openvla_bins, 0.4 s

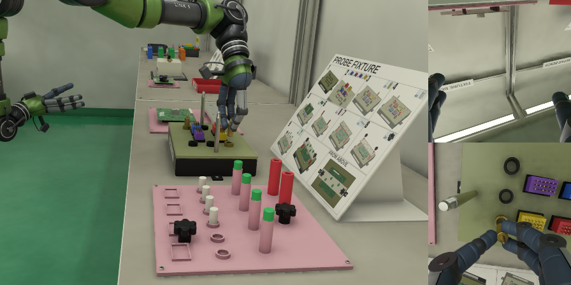R 41 -44 970, -8 95 29, -41 -29 87, 4, tips 0 -11 145, 12 11 147, -12 10 146. L -428 -149 1288, 88 -36 33, -46 -40 79, 126, tips 0 75 145, 12 -74 147, -12 -74 147. Base. Camera 325, 6 -96 -28

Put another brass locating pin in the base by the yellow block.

129 128 128 128 128 128 0 128 128 128 128 128 128 128 128 128 128 128 128 128 128 128 255 128 128 128 128 128 128 128 128 128 128 128 128
